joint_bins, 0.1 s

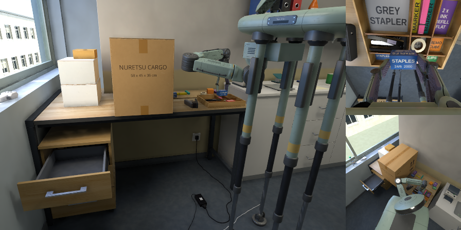R joints -48 98 77 129 -110 -98 112, 543 -103 869, -11 3 -99, -26 -97 0, 64. Torso joints 599. Base. Camera -552 1018 1194, 79 -51 -33, -53 -85 2

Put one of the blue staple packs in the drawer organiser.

123 125 130 135 130 128 129 125 128 128 128 128
